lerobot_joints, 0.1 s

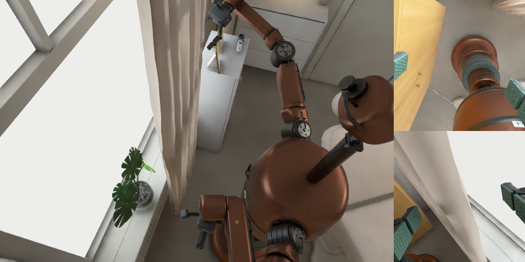R joints 110 88 -110 41 -9 95 -79, 590 -513 1555, 43 75 -49, 87 -50 0, 119. L joints 128 94 -88 142 132 -90 71, 327 260 1344, 0 0 -100, 0 -100 0, 138. Torso joints 557. Camera 342 486 2389, 11 -51 -85, -96 -29 5
{"right_j1.pos": 109.7, "right_j2.pos": 87.9, "right_j3.pos": -110.1, "right_j4.pos": 40.5, "right_j5.pos": -8.7, "right_j6.pos": 95.2, "right_j7.pos": -79.3, "right_grip.pos": 86, "left_j1.pos": 128.0, "left_j2.pos": 94.5, "left_j3.pos": -87.9, "left_j4.pos": 141.8, "left_j5.pos": 132.4, "left_j6.pos": -90.0, "left_j7.pos": 71.1, "left_grip.pos": 100, "t1.pos": 556.9}

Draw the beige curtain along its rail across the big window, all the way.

{"right_j1.pos": 110.0, "right_j2.pos": 88.1, "right_j3.pos": -110.1, "right_j4.pos": 40.9, "right_j5.pos": -9.1, "right_j6.pos": 94.9, "right_j7.pos": -79.0, "right_grip.pos": 87, "left_j1.pos": 128.1, "left_j2.pos": 94.5, "left_j3.pos": -87.8, "left_j4.pos": 141.9, "left_j5.pos": 132.5, "left_j6.pos": -90.0, "left_j7.pos": 71.3, "left_grip.pos": 100, "t1.pos": 556.9}
